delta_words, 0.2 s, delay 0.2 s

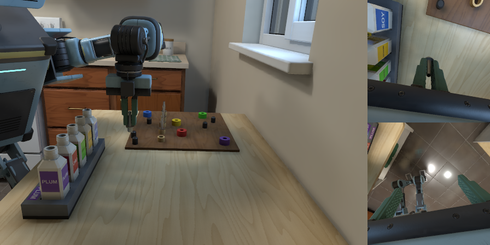R -540 112 454, 0 100 0, -60 0 -80, 110. L -135 248 733, -1 100 1, 100 0 6, 10. Base. Camera 1153, 1 32 95, 100 -4 0

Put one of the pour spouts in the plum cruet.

R right 0 L left 49 up 33 near 95 tipaway 0 close 10 B500500500
